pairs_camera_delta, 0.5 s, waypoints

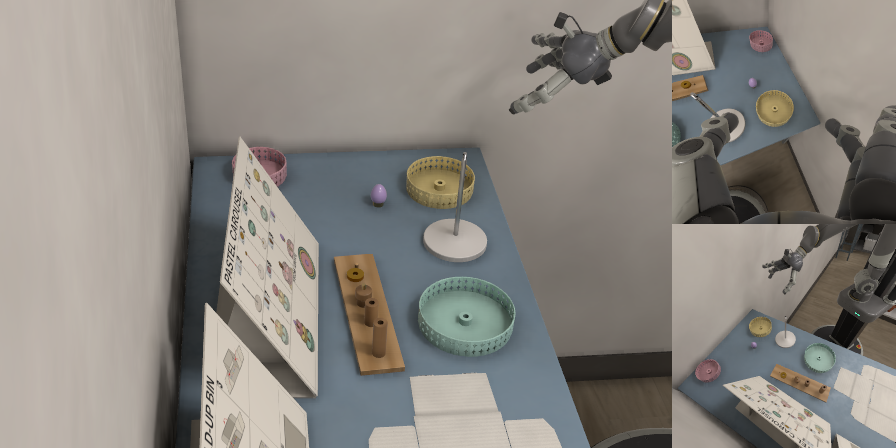R 388 -281 1929, -69 32 65, 35 -64 68, 121, tips 0 -75 176, 30 123 158, 0 69 178, -30 123 158. Base. Camera 1245, 1 -79 -61

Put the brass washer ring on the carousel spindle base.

position x=-107 y=+5 z=-1 rotation rx=-3.8 ry=+8.5 rz=-2.6 grip=-35 thumb thumb_x=+0 thumb_y=+14 thumb_z=+0 index index_x=+0 index_y=+1 index_z=-1 middle middle_x=+0 middle_y=-23 middle_z=-2 ring ring_x=+0 ring_y=+1 ring_z=-1
